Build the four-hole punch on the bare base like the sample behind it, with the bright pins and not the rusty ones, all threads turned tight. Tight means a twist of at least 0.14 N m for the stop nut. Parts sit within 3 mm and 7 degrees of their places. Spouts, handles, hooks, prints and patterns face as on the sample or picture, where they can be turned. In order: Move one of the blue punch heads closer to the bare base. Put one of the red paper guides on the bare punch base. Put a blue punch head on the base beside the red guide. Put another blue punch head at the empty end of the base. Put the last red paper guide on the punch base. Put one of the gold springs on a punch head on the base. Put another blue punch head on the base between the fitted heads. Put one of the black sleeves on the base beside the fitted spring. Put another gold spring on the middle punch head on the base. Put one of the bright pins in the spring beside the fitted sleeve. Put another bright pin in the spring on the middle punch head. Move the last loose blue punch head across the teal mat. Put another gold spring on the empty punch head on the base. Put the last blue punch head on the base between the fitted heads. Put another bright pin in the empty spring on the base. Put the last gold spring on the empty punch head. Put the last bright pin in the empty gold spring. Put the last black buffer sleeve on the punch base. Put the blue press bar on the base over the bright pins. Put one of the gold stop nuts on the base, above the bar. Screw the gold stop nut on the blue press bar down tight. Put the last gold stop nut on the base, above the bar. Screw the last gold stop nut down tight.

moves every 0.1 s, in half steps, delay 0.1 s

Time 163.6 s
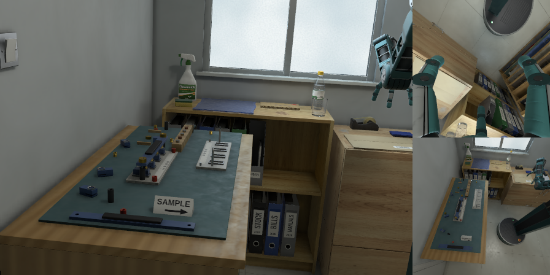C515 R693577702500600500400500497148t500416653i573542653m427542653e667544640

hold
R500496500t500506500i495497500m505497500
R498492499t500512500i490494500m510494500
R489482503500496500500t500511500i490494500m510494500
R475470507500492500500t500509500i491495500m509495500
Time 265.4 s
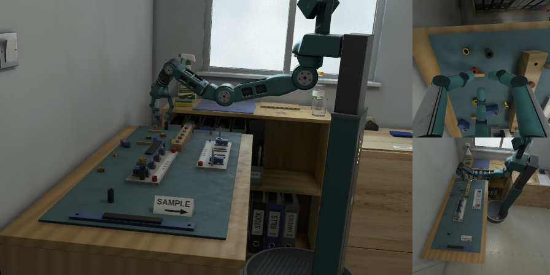C515 R448618750501600500577499437032t500476652i521512653m479512652e522581726

R485520493
hold
R500502500
hold
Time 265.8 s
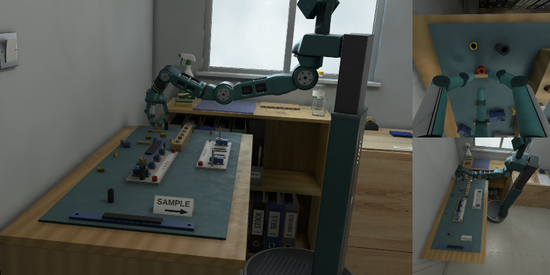C515 R445622748500600500579500438032t500476652i521512653m479512652e522580725

hold
R502510501
R502520501
R502530501
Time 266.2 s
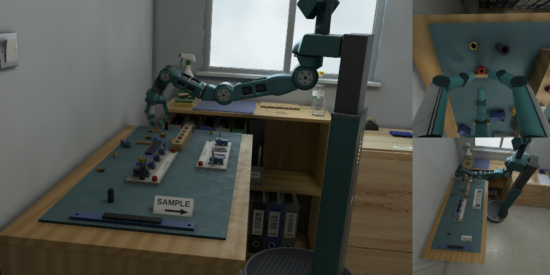C515 R445623748500600500579500438032t500476652i521512653m479512652e522582725

R500534500
R500526500
R500512500
R500504500
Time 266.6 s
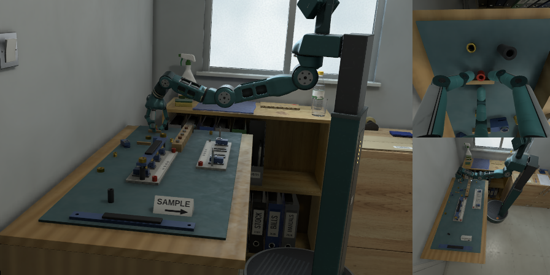C515 R445629748500600500578500438032t500476652i521512653m479512652e523584725

R500502500
hold
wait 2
Rt500505500i495497500m504497500
Rm508495500
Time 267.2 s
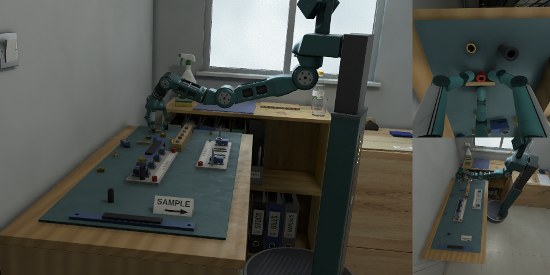C515 R445629748500600500578500438032t500476652i521512653m479512652e523584725

R499500502t500505500i495497500m504498500
Rt500505500i495497500m504498500
Rt500500499i498499499m501499499
Rt500502498i495497497m505497497
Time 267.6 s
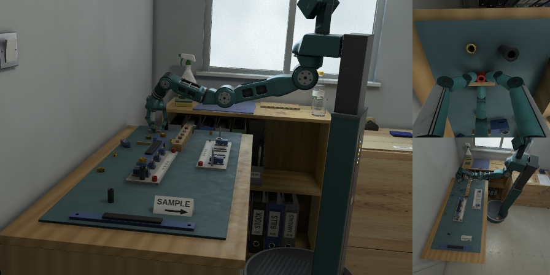C515 R445629748500600500578500438019t500482653i515509653m484509653e523584725

Rt500502499i497498498m504497498
hold
R500496500
R500492500t500503499
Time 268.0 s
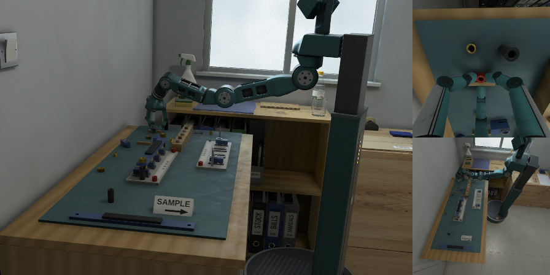C515 R445630748500600500579500438018t500482652i514508652m485509652e523584725

R500484500
R500478500
R501478496
R500482485
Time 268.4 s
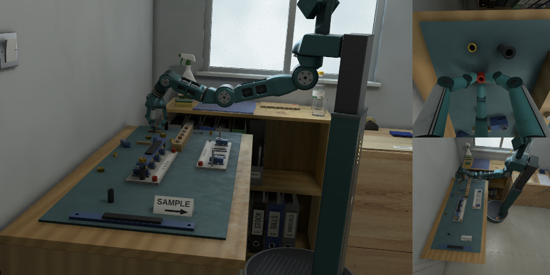C515 R445626748500600500578500438016t500483652i514508652m488507651e522583725

R501488471
R502494461
R502502459
R501510458
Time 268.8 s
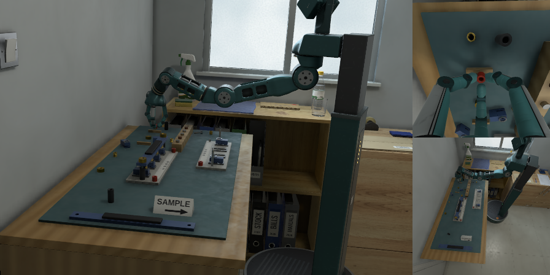C515 R445624742500600500579500438015t500483652i514508652m488507651e522584721

R501516465
R502520473
R502520486
R500518494
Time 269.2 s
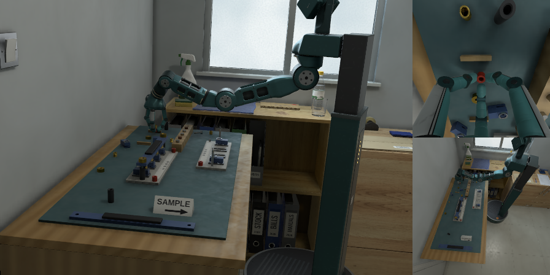C515 R445627736500600500578500438015t500483652i514508652m488507651e523587718

R500512500
hold
hold
hold
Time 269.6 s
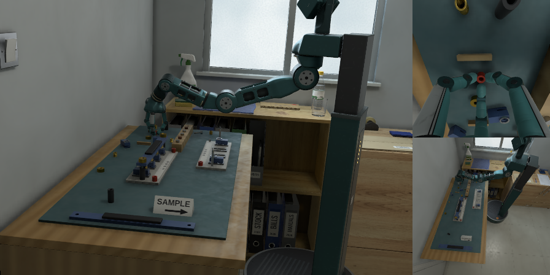C515 R446629735500600500578500438015t500483652i514508652m488507651e523588718

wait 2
Rt500501500i499499500
Rt500501500i499500500
Rt500499500i501500500m499501500
Rt500498500i501501500m498501500
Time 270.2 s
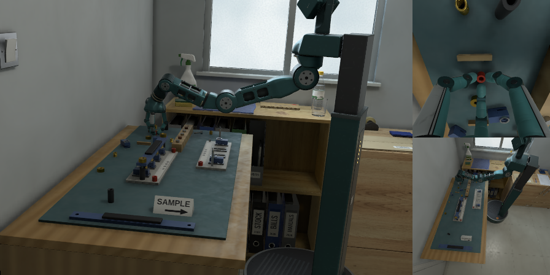C515 R446629735500600500578500438016t500482652i515509653m488507651e523588718

Rt500497499i502501499m497502500
Rt500497499i503501499m497502500
Rt500498500i503502500m496502501
Rm496502502
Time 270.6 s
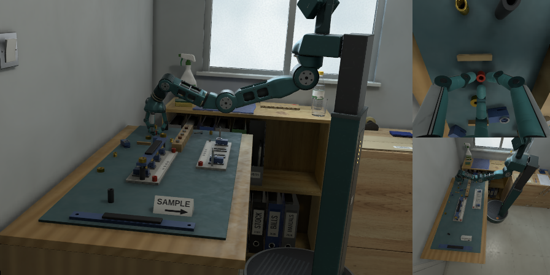C515 R445629735500600500578500438023t500479652i517510652m485509651e523588718

Rt500499501
Rm498501501
R499500504
R500500506m499501500
R502500507
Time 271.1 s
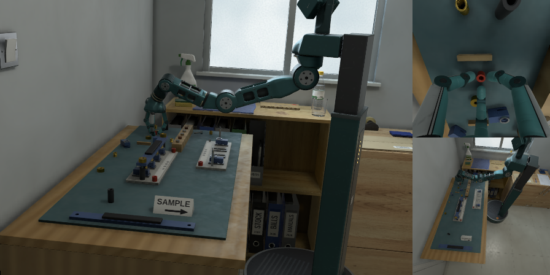C515 R445629735500600500578500438027t500478653i519511652m482511653e523587718

R502500507
hold
R499500502
hold
